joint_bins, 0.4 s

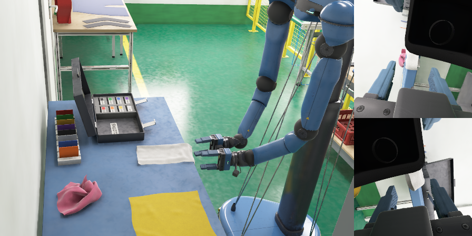R joints -42 -7 54 -131 -53 57, 448 -66 -8, 100 8 -3, 3 0 100, 62. L joints -47 -5 52 -126 -55 54, 448 39 -8, 100 -9 -4, -4 0 -100, 62. Torso joints 745. Base. Camera 1006 1507 1102, -24 -83 -50, -97 23 8

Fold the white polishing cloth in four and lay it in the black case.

140 135 121 116 135 135 168 140 135 121 117 135 134 168 128 128 128 128
